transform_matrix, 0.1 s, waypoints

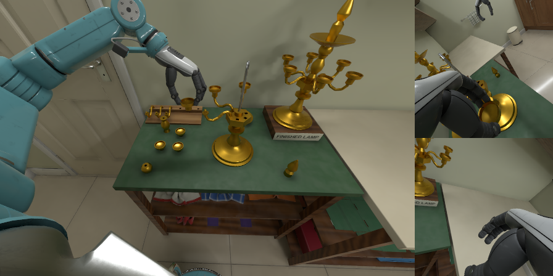R 455 -332 295, 5 12 -99, 91 -41 0, 52, tips 15 13 124, 24 80 125, 6 80 125. L 496 251 245, -9 -10 -99, -36 93 -6, 36, tips 15 -21 124, 24 -72 125, 7 -72 125. Base. Camera 172 34 489, 63 30 -72, 43 -90 0
right matrix: 0.407 0.912 0.053 0.455 0.904 -0.410 0.121 -0.332 0.132 -0.002 -0.991 0.295; gripper: 0.052; thumb: 0.015 0.013 0.124; index: 0.024 0.080 0.125; middle: 0.006 0.080 0.125
left matrix: -0.928 -0.361 -0.087 0.496 -0.353 0.930 -0.100 0.251 0.118 -0.062 -0.991 0.245; gripper: 0.036; thumb: 0.015 -0.021 0.124; index: 0.024 -0.072 0.125; middle: 0.007 -0.072 0.125
base: 0.000 0.000 0.000

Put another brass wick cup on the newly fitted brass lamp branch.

right matrix: 0.407 0.912 0.053 0.455 0.904 -0.410 0.122 -0.331 0.133 -0.002 -0.991 0.294
left matrix: -0.852 -0.518 -0.073 0.522 -0.507 0.852 -0.126 0.243 0.127 -0.071 -0.989 0.256; gripper: 0.021; thumb: 0.016 -0.036 0.121; index: 0.023 -0.065 0.123; middle: 0.006 -0.064 0.123
base: -0.001 0.000 0.000
